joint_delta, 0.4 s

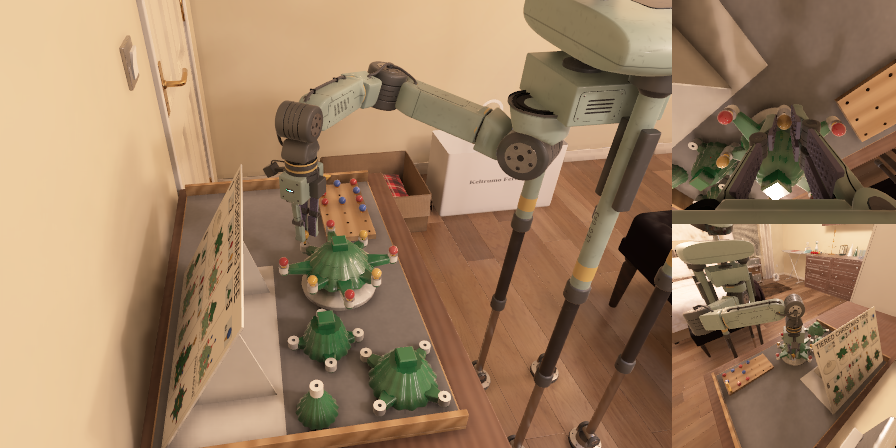R joints 46 100 -81 101 102 -97 -86, 724 46 116, 0 0 -100, -62 -79 0, 17. Torso joints 605. Base. Camera 798 901 756, -13 -80 -59, -99 16 0

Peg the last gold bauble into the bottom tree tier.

R501492494505491505502494 B500500500
